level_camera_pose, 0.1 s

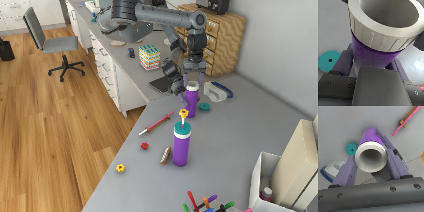R 158 546 891, 1 100 0, -100 1 -8, 60. L 161 649 886, 50 46 -73, -82 0 -57, 65. Base. Camera 1567, 0 61 80, 100 1 0
R539636473501600500400501492060 L540662472550546427418500443065 B500500500

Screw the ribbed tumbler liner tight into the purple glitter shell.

R539636473501600500407501537051 L540662472550546427418500443055
